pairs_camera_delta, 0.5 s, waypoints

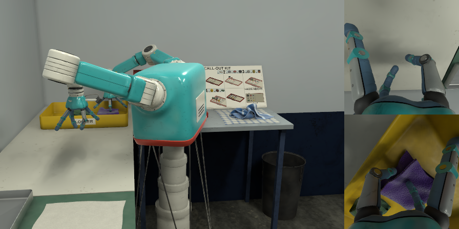R -380 -35 2172, -1 94 34, 11 34 -93, 33, tips 0 -23 123, 96 0 109, 0 23 123, -97 0 108. L -374 47 1403, 0 96 26, 76 17 -63, 25, tips 0 19 123, 95 0 110, 0 -19 123, -96 0 108. Base. Camera 573, 0 -97 -26

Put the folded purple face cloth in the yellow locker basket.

R: position x=-2 y=-6 z=+8 rotation rx=+8.1 ry=-0.3 rz=+1.1 grip=+1 thumb thumb_x=+0 thumb_y=+0 thumb_z=+0 index index_x=+0 index_y=+0 index_z=+0 middle middle_x=+0 middle_y=+0 middle_z=+0 ring ring_x=+1 ring_y=+0 ring_z=+1 | L: grip=-1 thumb thumb_x=+0 thumb_y=+0 thumb_z=+0 index index_x=+2 index_y=+0 index_z=-2 middle middle_x=+0 middle_y=+0 middle_z=-1 ring ring_x=+0 ring_y=+0 ring_z=+0
